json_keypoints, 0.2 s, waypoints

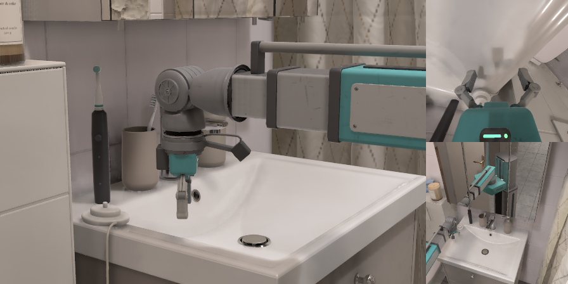R 565 -303 38, 0 0 -100, 0 100 0, 70. Camera 483 694 353, 4 -98 -20, -100 -4 0
{"arm": {"points": [564.9, -302.6, 157.6, 564.9, -347.6, 37.6, 564.9, -257.7, 37.6]}}

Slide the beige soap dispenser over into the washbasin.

{"arm": {"points": [553.7, -311.6, 157.4, 553.2, -347.0, 37.1, 559.2, -274.4, 37.7]}}
